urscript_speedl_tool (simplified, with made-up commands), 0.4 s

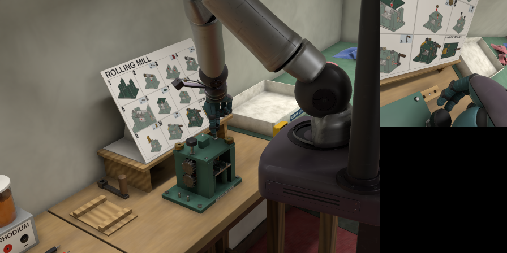R 33 615 1320, 0 100 0, 11 0 99, 39, tips 15 20 124, 24 74 125, 6 74 125, -10 40 66, -21 39 59. Camera 798, -3 42 91, 100 6 0

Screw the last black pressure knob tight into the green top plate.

speedl(in_tool([0.001, 0.001, -0.002, -0.01, -0.02, -2.08]), a=5)
rq_move(151)
set_thumb([0.000, 0.000, 0.000])
set_index([0.000, 0.000, 0.000])
set_middle([0.000, 0.000, 0.000])
set_ring([0.000, 0.000, 0.000])
set_little([0.000, 0.000, 0.000])
